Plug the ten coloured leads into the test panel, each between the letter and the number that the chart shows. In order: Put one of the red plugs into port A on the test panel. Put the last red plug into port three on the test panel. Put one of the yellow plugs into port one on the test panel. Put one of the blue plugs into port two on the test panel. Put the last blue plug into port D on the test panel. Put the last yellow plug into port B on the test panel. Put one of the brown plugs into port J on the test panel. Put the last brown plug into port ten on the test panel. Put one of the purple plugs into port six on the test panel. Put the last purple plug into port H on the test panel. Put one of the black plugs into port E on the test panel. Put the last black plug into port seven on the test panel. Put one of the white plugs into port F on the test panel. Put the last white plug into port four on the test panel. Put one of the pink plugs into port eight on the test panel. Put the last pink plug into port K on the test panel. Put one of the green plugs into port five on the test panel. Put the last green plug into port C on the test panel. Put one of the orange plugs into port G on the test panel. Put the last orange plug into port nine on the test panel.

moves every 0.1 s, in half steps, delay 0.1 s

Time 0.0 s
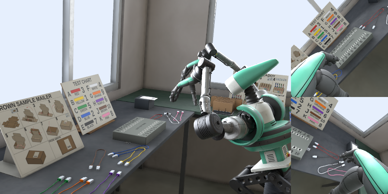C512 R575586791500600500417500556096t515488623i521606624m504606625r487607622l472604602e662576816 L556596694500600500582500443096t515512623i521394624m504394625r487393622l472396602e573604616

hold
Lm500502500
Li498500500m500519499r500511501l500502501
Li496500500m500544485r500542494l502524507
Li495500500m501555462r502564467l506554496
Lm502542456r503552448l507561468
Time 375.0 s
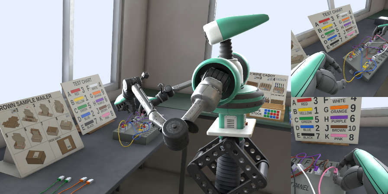C512 R507641780474578443410503544005t516533623i516563625m506545563r490543556l478541551e618568790 L490608671533587537574501432009t515470624i515436625m506456574r490460566l479461559e535601571

R496472498526500487500t499498501m500500503r500497504l500499503
R496484500515500492500m500500502r500498504l501499504
R498494500506500497500m500500502l501499504
Rt500499500m500500502l501500504
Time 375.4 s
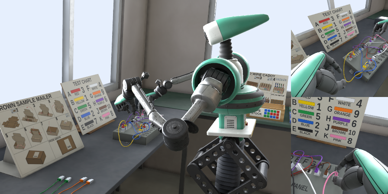C512 R506635780481588458410502545008t515530625i516564625m506544569r490540562l478539556e617563791 L490608670533587537574501432009t515470624i515436625m506456574r490460566l479461559e535601571

Rm500500502r500500502
Rt500502500m500500504l500500501
Rt500506500i500495500
Rr500501501
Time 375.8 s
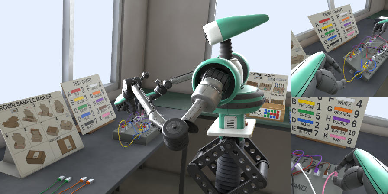C512 R506635780481589458411502545007t515531625i516564625m507543573r490540565l479539560e617562791 L490608670533587537574501432009t515470624i515436625m506456574r490460566l479461559e535601571

R502500498t500506500i500495500
Rt500505500i501495500
Rt500505500i501495500
Rt500505500i501495500
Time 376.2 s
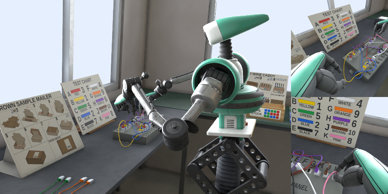C512 R506635780481589458411502545000t515537625i516558626m507543574r490540566l479539560e618562791 L490608670533587537574501432009t515470624i515436625m506456574r490460566l479461559e535601571

R500502500t499506500i500495500
R500506500t499507499i500495499
R500512500t500507499i501493498
R500518500t500505498i501495499
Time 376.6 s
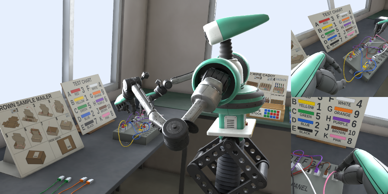C512 R506635780480589458411501545000t515540626i516554626m507544574r490540566l479539560e617563791 L490608670533587537574501432009t515470624i515436625m506456574r490460566l479461559e535601571

R500522500t501511496i502488496m500500498r500500498l500500499
R502528498t501518493i503481493m500500497r500500497l501500497
R504528499t502523491i504479491m500500497
R502524498m500500497r500500497l501501497
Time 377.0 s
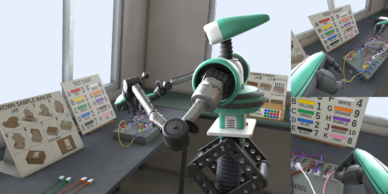C512 R506637780480588458411501545000t515540626i516553626m507544572r491540564l479539558e617563791 L491608670533587537574501432009t515470624i515436625m506456574r490460566l479461559e535601571

Rm500500497r499500497l501500497 L498500502
Rm500500497
Rm500500497r500500498l500500498
R502512500t501518492i503484493m500500499l500501499
R502502500t501505497i501497498m500500503r500500502l500500502
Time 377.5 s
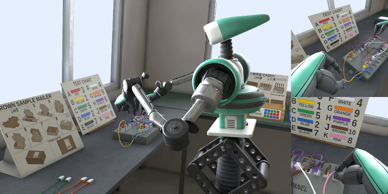C512 R506637780479588458411501545000t515540625i516552626m507544568r490540560l479539554e617563791 L491608670533587537574501432009t515470624i515436625m506456574r490460566l479461559e535601571

R502500500t500493499i499508500m500500506r500500504l500499504
Rt500490499i499511499m500500506l500499503
Rt499489500i498512500r500501503l500500502
R500498500t499494500i499507500r500500502l500500502
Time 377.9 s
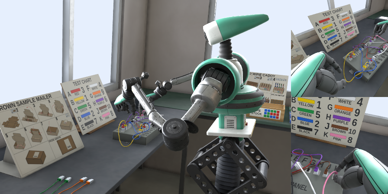C512 R506637780481589458411502545004t515533624i516560625m507544574r490540564l479539557e617563791 L490609670533587537574501432009t515470624i515436625m506456574r490460566l479461559e535601571

R502484502t500498500i500502500
R503464508
R506438513
R508420517
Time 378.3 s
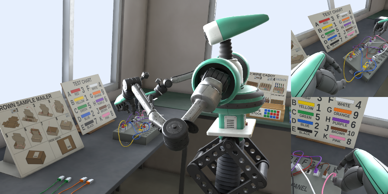C512 R507632781481589458411502545009t515529624i516564625m507544574r490540566l479539559e618562791 L490608670533587537574501432009t515470624i515436625m506456574r490460566l479461559e535601571

R507422511t500501500
R503438506
R502464500
hold
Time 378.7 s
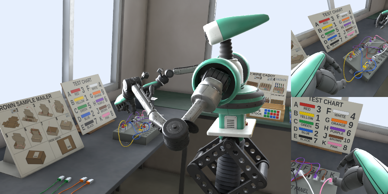C512 R508618783480589458411501545009t515530624i516564625m507544574r490540566l479539559e623560791 L490608670533587537574501432009t515470624i515436625m506456574r490460566l479461559e535601571

R500498500
hold
hold
B500503502
B501508505
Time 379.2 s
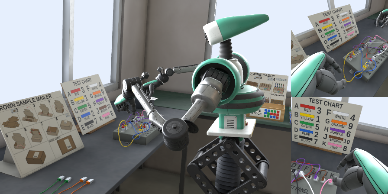C512 R508617783481589458411502545009t515530624i516564625m507544574r490540566l479539559e623560791 L490609670533587537574501432009t515470624i515436625m506456574r490460566l479461559e535601571

B501516509
B501523513
B501531517
B502537521
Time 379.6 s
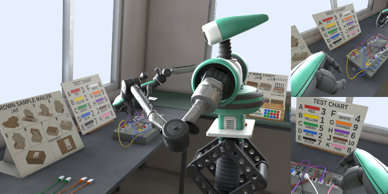C512 R503618776482589457410502543009t515530624i516564625m507544574r490540566l479539559e618560786 L488608663532587538575501434009t515470624i515436625m506456574r490460566l479461559e535601564

B502544525
B502550529
B502555532
B502560535
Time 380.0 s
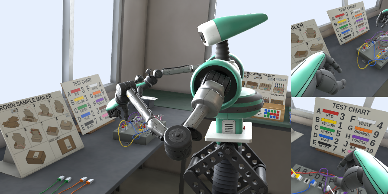C512 R488618753485589456407502536009t515530624i516564625m507544574r490540566l479539559e603560770 L482608639529587540579501439009t515470624i515436625m506456574r490460566l479461559e535601544

B502564537
B502567539
B502569540
B501571541
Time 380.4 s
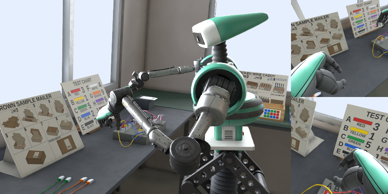C512 R470618716489589455404502526008t515530624i516564625m507544574r490540566l479539559e582560746 L475609602525587543585501448009t515470624i515436625m506456574r490460566l479461559e538601514

B502572541
B502572541
B502570541
B501568540
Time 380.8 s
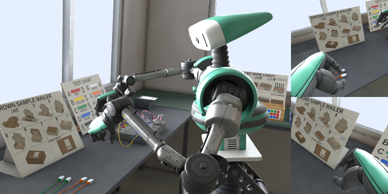C512 R454617673494589454401502515008t515530624i516564625m507544574r490540566l479539559e562560716 L472608560520587546591501458009t515470624i515436625m506456574r490460566l479461559e546601480

B502566538
B502563535
B502558533
B502552531
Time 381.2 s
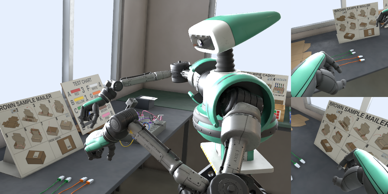C512 R444617631500589454400502504008t515530624i516564625m507544574r490540566l479539559e547560685 L475609521515587548595501468009t515470624i515436625m506456574r490460566l479461559e556601449

B502547528
B502541523
B501534519
B501526516
